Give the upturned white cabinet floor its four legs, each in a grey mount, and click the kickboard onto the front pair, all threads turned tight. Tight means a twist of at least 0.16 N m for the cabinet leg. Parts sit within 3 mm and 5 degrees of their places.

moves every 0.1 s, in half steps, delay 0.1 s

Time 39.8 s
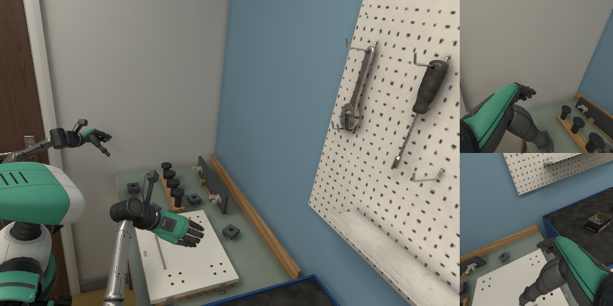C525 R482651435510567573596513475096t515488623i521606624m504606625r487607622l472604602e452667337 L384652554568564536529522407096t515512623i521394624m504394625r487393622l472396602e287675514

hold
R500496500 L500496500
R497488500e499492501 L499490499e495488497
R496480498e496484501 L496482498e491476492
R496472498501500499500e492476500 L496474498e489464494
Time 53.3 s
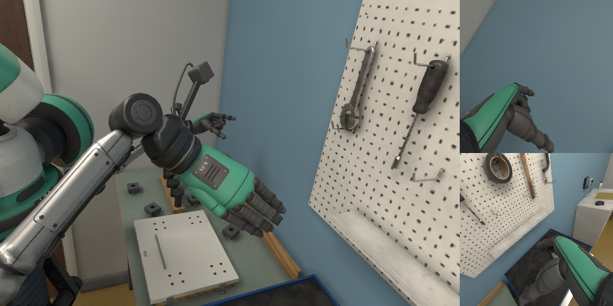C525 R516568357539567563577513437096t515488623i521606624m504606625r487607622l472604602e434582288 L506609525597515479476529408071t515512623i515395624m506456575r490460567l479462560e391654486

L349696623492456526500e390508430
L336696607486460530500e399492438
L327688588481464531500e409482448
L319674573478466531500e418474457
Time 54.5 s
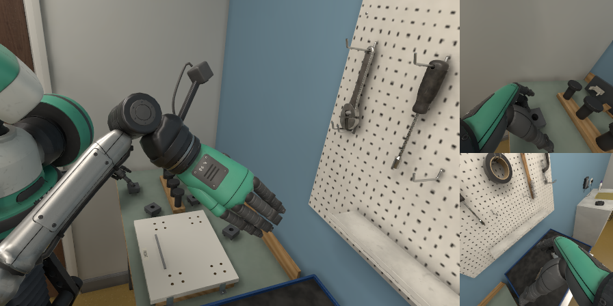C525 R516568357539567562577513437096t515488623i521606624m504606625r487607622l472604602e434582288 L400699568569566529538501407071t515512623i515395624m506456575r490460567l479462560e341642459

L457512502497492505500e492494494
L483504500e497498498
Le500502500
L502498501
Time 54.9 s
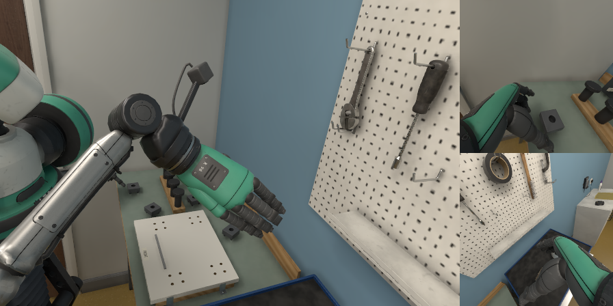C525 R516568357539567562577513437096t515488623i521606624m504606625r487607622l472604602e434582288 L392701569566568531542500409071t515512623i515395624m506456575r490460567l479462560e338640458

hold
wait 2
L509512504500502500500t500496501i500509501
L519524508t500490501
L520526509500502500500t500492501i500508501
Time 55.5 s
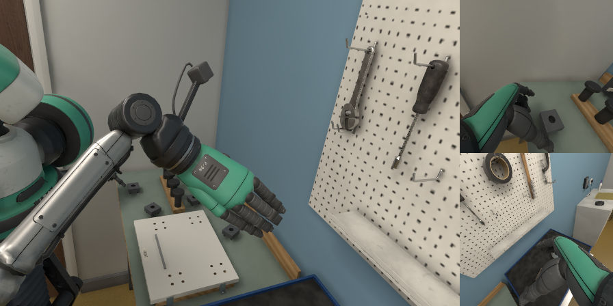C525 R516568357540567562577513437096t515488623i521606624m504606625r487607622l472604602e434582288 L392702569566568531542500409069t515511623i515398625m506456575r490460567l479462560e339641459

L514520508499502502500t500494500
L508510503499502502500t500497501i500505501l500499499
Lt500491501i500511501m500500498r500499498l500499498
Lt500499500i500499500m501500500r500499500l500499500
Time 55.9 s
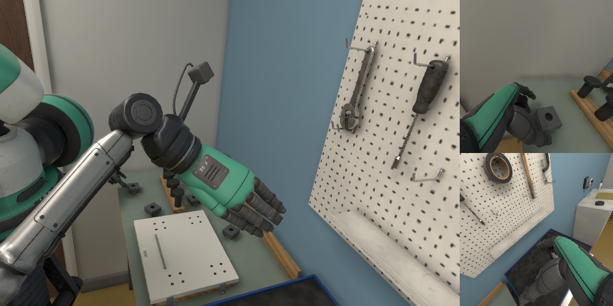C525 R516568357539567562577513437096t515488623i521606624m504606625r487607622l472604602e434582288 L396706571566569529541500409055t515502624i515406626m506456575r490460566l479461560e341643462

Lm500500501l500500501
Li500494499m500500501r500500501
hold
hold
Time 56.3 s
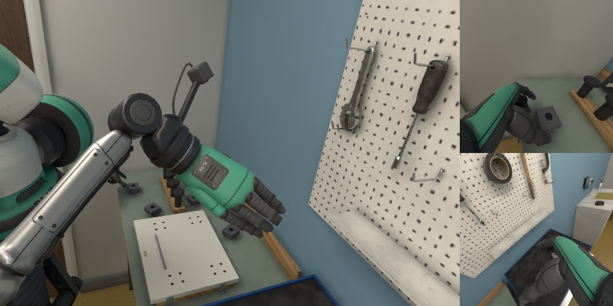C525 R516568357540567562577513437096t515488623i521606624m504606625r487607622l472604602e434582288 L395706571566569529540500409054t515500625i515406626m506456575r490459566l478461560e341643462

hold
L497500500
hold
hold
hold
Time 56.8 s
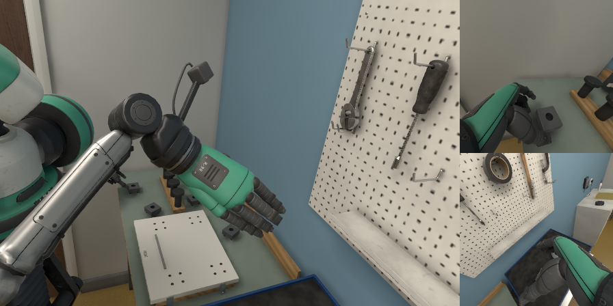C525 R516568357540567562577513437096t515488623i521606624m504606625r487607622l472604602e434582288 L395706571566569529540500409054t515501625i515406625m506456575r490460566l478461560e341643462

L514518505500498500500t500495500i500506500
L525536510t500489500i500512500
L526538511t500489500i500512500
L520530509t500489500i500512500
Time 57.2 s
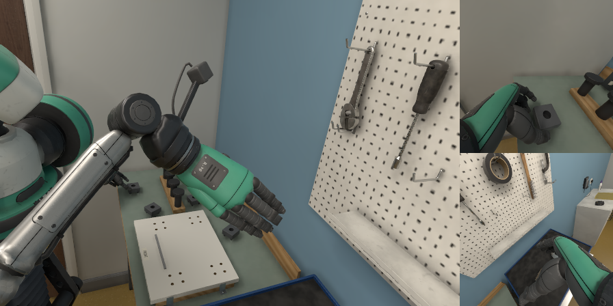C525 R516568357540567562577513437096t515488623i521606624m504606625r487607622l472604602e434582288 L398711572566569530541500409042t515493625i515415625m506456575r490460566l478461560e345646463

L514516505t500490500i500511500
Lt500490500i500505500
Lt500498500m500500499r500500499l501500499
Lt500491498i501512498m500500497r500500497l501500498
